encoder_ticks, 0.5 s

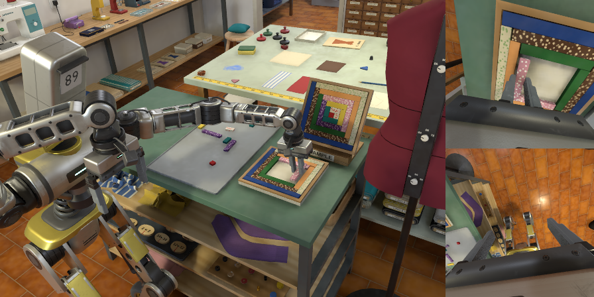R joints 150 17 -119 78 -35 98 -130, 395 -85 369, 0 0 -100, 0 -100 0, 110. L joints 79 60 -72 53 79 -86 -99, 516 548 52, 11 6 -99, -99 0 -11, 18. Torso joints 321. Base. Camera 1002 -487 927, -51 65 -56, 82 57 -8
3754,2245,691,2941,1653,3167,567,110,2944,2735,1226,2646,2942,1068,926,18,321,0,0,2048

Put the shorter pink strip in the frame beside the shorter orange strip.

3754,2245,691,2941,1653,3167,567,110,2916,2730,1241,2617,2972,1093,904,0,321,0,0,2048
